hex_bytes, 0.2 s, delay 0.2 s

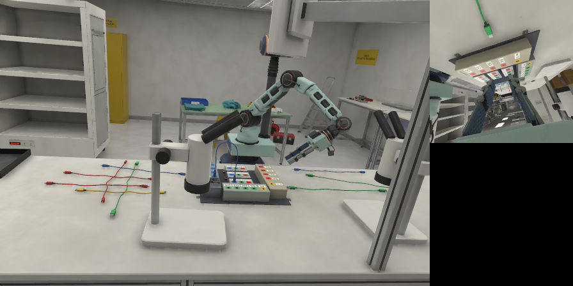R 400 443 1224, -77 64 -1, 2 1 -100, 36. Base. Camera 606, 2 31 95, 100 -8 0

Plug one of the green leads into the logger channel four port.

A7C7E473D7D67427E3BC6800800800
